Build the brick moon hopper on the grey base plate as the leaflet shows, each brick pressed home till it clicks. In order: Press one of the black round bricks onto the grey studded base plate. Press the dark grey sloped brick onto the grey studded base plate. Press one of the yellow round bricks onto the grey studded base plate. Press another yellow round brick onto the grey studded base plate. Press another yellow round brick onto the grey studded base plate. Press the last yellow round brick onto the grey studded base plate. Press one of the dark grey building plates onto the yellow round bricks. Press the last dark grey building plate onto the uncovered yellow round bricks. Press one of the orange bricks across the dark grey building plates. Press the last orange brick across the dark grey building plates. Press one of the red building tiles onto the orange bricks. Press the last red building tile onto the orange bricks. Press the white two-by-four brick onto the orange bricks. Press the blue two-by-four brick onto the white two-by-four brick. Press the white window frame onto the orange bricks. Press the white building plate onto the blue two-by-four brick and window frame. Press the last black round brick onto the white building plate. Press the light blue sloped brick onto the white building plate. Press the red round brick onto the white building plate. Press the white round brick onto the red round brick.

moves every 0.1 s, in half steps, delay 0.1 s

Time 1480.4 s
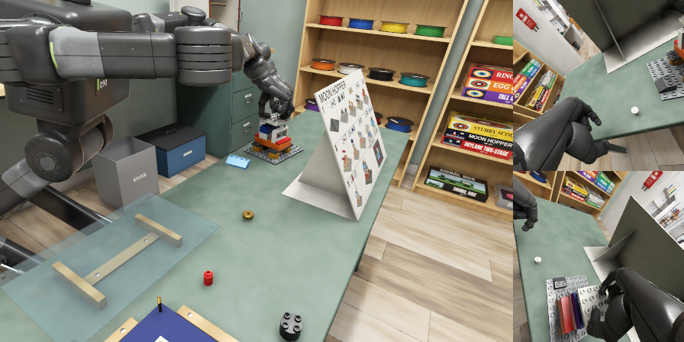C529 R520577466500600500599500510015t517525607i518567608m506544564r490542558l478541552e477523383 L529589530500600500403500524017t515475624i515431625m506456574r490460566l479461560e436520569

hold
hold
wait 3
R499506496
R499510496
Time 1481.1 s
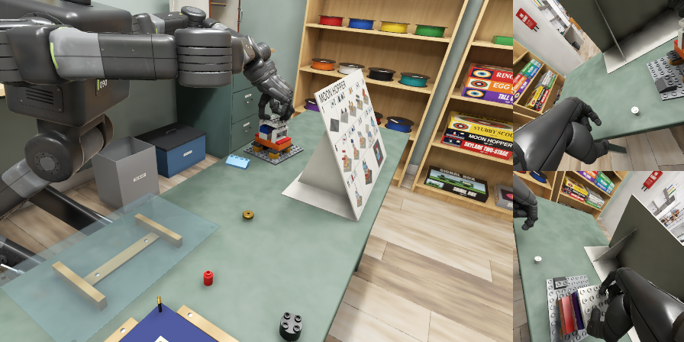C529 R520578466500600500599500510015t517525607i518567608m506544564r490542558l478541552e477523383 L529589530500600500403500524017t515475624i515431625m506456574r490460566l479461560e436520569

R499514496
R499512496
hold
R496504497
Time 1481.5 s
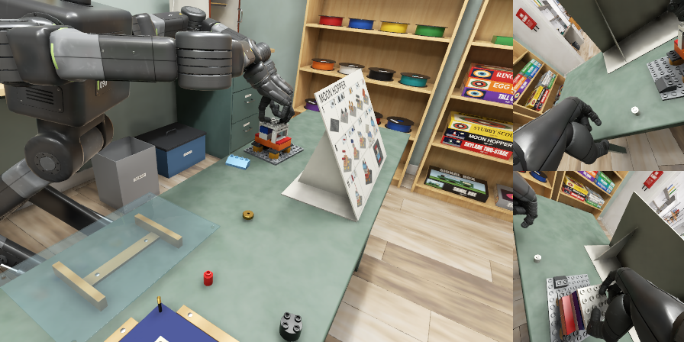C529 R521580466500600500599500510015t517525607i518567608m506544564r490542558l478541552e477525383 L529589530500600500403500524017t515475624i515431625m506456574r490460566l479461560e436520569

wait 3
R496508497
R496514497
R496520497
R496524497
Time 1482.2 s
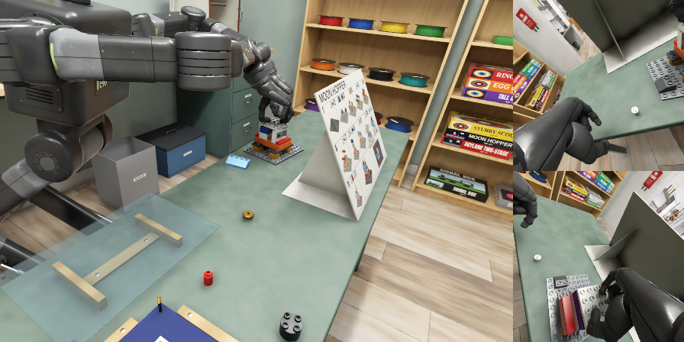C529 R521580466501600500599499510015t517525606i518567608m506544564r490542558l478541552e477525383 L529589530500600500403500524017t515475624i515431625m506456574r490460566l479461560e436520569

R496528497
R496532497
R496538497
R496540497
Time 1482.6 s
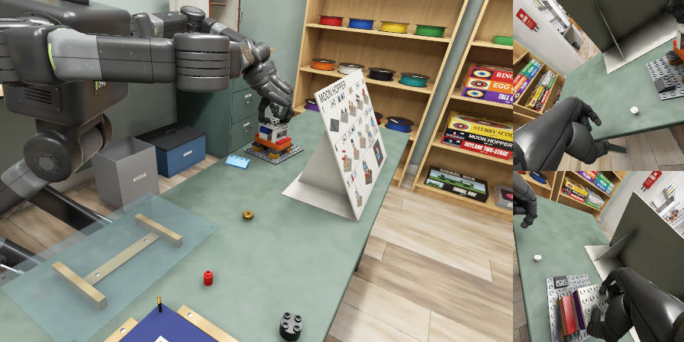C529 R521581466501600501599499510015t517525606i518567607m506544564r490542558l478541552e477526383 L529589530500600500403500524017t515475624i515431625m506456574r490460566l479461560e437520568

R496538497
hold
hold
hold
hold
